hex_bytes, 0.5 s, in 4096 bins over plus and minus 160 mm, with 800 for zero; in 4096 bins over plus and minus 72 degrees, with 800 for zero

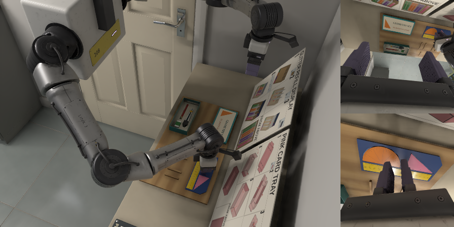R 122 1001 634, 2 100 2, 2 2 -100, 16. L 278 698 846, 0 100 0, -37 0 -93, 94. Base. Camera 1048, 0 75 66, 100 1 0

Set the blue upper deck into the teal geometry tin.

7AC88F82A7E97E9A35D39800800800800800800000800800800
